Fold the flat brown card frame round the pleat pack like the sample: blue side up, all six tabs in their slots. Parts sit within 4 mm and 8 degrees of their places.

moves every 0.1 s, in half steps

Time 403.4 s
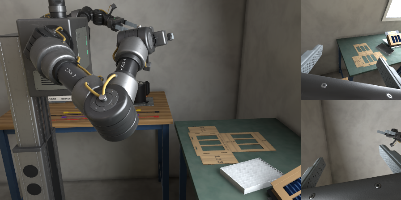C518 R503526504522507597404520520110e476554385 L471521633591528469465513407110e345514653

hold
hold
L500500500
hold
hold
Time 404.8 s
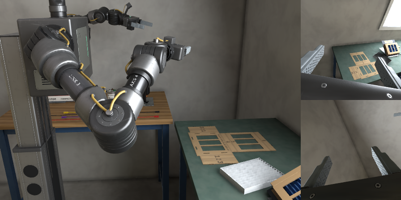C518 R525534503543500590412478542077e475565389 L496519630590522463461505408104e373516671

R580562481524530547489 L593506475481502497500
R579574477522530547500 L599514474479500497500
R577584476522530547490 L599520470480500499495
R571596473522532549500 L596526465476498500500
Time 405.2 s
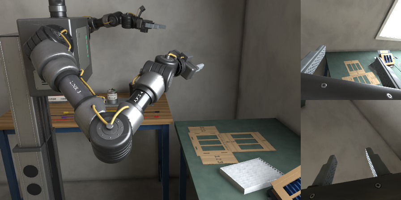C518 R541548498560504580435444551055e472574393 L516521625590515459460493409099e395520677

R562606470522534551489 L593532461474498500500
R552614468520534550500 L590540457472496502500
R544624469520534550489 L590548455472496504496
R534630468520534550500 L588558452471494507500
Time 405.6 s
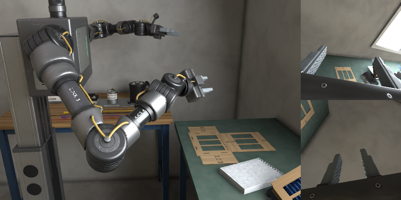C518 R552571492573517566471420552033e467584398 L534529617591509459462475411095e417527678

R523638466518534552491 L583564450469492509500
R513638466516534550500 L576570445467490509500e597546475
R501640467516534548500 L572576442467490511496e596550467
R489640467513532546500 L566584441466488513500
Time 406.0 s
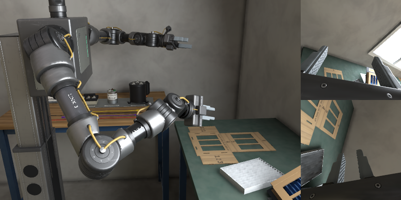C518 R556599485578536551514411543024e461592402 L551543606592506462469453417091e438537673

R479640469513532545500 L559592438466488517500
R469634470511532543500 L551598435467486519500
R464622475508530539500 L544604430467486519495
R475578484504518526500 L533610428465484522500
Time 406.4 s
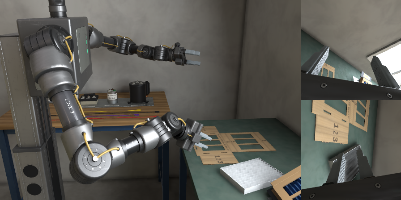C518 R550627480574556538548417529024e453599406 L562563593595510469484431429086e453552662

R489530496 L525612425468484525500
L516612423468484527500e548568432
R500498500500500500500 L510614420470484527500
L499616417470484529500
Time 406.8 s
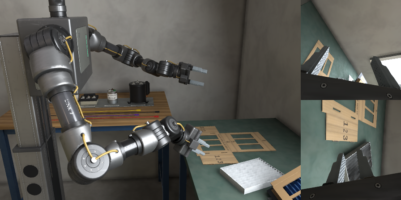C518 R549631479572559536552419527024e453600407 L566586577595521476505416447086e463567648

L489616415470484531500
L480612412473484533500
L472608411475484532500
L463602409475486534500e510556423
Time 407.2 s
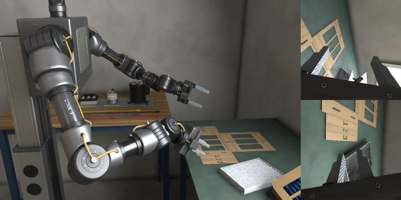C518 R549630479572559536552419527024e453599407 L563609559591537481529411466086e467581632

L455600408475486534500
L451592408477486534500
L448584413481488533500
L465552443487492522500
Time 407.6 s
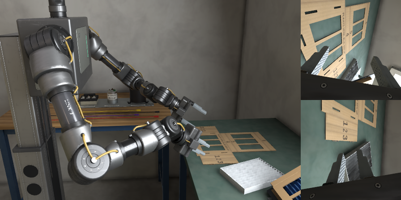C518 R549630479572559536552419527024e453600407 L554628541582555481552416484086e467592616

hold
hold
hold
hold
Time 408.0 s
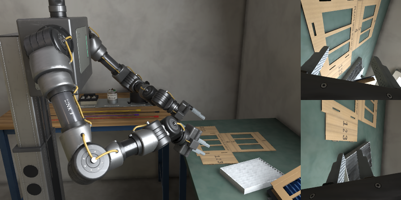C518 R549630479572559536552419527024e453600407 L552631538580557481556418487086e466594614

L506506497477478508500
L513512494454456515500
L519520491440442519500
L523524490436436518500
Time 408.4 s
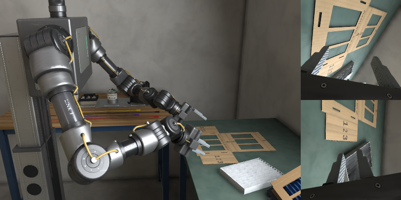C518 R549630479572559536552419527024e453600407 L554633537579560485562425522086e462600606

L523528490434432516500
L525530490432428517500
L525532490433428514500
L523534490435428512500
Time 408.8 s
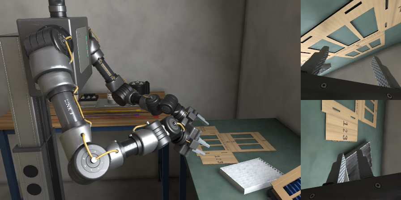C518 R549630479572559536552419527024e453600407 L559638535577564493548451573086e458606587

L515534494437428510500
L510532496442434507500
L504530499458448505500
L502524502474466502500
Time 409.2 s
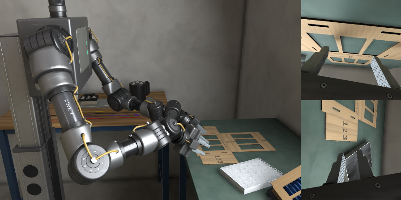C518 R549630479572559536552419527024e453600407 L562646534573568501504494600086e455607571

L500514502488484500500
L498506500
hold
L500498500500500500500
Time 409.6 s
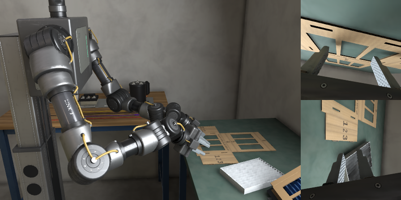C518 R549630479572559536552419527024e453600407 L562648534573568503497500600086e454607569

hold
R494500501510510502500 L500504500
R486498502529526506500 L500512500
R476498504546540509500 L500516500
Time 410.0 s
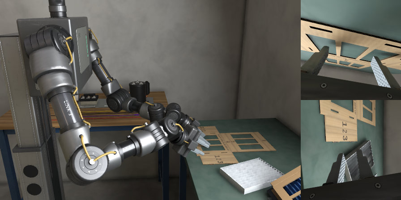C518 R548630479574557536555418516024e450602408 L562649534573568503496500600086e454607568

R470496503554546510500 L498514500
R466496503558548511500 L498510500500500500477
R462498502560548511500 L500508502500500500500
R460500502564548508500 L492508501
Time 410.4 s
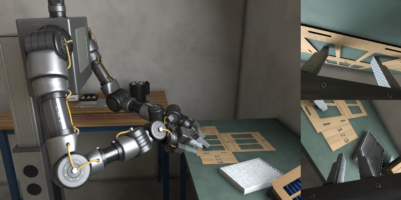C518 R541629480581549532558427464024e435610415 L562650534574567503497500600086e454607568

R458498503568546508500 L480504501
R454496505570546505500 L464504500
R450494506572544505500 L449504500
R446494504574542505500 L441504497e467520519
